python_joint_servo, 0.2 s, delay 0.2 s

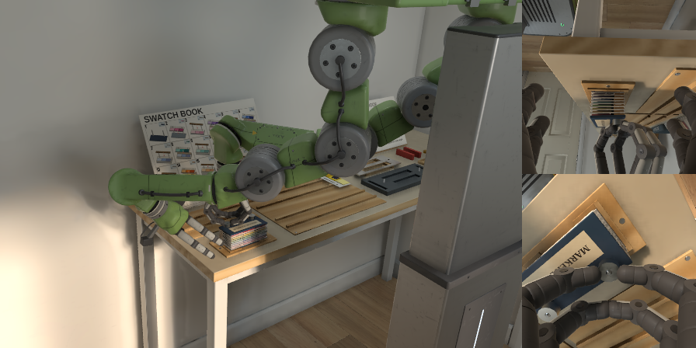R joints -49 34 8 53 138 116 135, 447 202 51, 5 -4 -100, 56 83 0, 13, tips 18 -14 130, 18 15 131, -18 5 130, -18 -5 130. L joints 42 -6 57 32 158 145 -93, 410 310 59, 2 -71 -70, 100 4 0, 126, tips 19 72 147, 18 -72 147, -18 -71 147, -18 71 147. Torso joints 773. Base. Camera -591 863 711, 74 -55 -39, -58 -82 4
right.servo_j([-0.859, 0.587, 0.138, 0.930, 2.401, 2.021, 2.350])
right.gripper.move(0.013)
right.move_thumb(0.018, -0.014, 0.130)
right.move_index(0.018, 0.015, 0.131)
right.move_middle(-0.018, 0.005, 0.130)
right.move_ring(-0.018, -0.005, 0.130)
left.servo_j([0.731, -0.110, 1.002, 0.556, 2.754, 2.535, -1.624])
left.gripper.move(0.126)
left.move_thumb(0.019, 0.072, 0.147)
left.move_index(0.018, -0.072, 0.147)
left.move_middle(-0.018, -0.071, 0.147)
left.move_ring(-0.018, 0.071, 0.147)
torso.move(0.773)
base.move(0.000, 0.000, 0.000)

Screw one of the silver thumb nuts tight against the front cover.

right.servo_j([-0.862, 0.587, 0.134, 0.935, 2.392, 2.026, 2.439])
right.gripper.move(0.000)
right.move_thumb(0.019, 0.002, 0.120)
right.move_index(0.021, -0.008, 0.115)
right.move_middle(-0.018, -0.017, 0.113)
right.move_ring(-0.018, 0.018, 0.113)
left.servo_j([0.731, -0.109, 1.001, 0.556, 2.754, 2.535, -1.624])
